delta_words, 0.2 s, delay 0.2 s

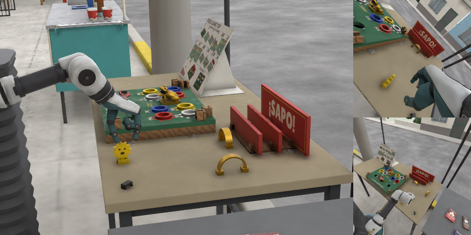R -159 497 1359, -1 100 0, 89 1 46, 24, tips 15 20 124, 16 73 125, 6 44 74, -10 40 66, -21 39 59. Base. Camera 600, -1 31 95, 100 4 0

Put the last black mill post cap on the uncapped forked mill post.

R right 4 down 26 near 74 ccw 18 open 1t500500500i500500500m500500500r500500500l501500499 B500500500
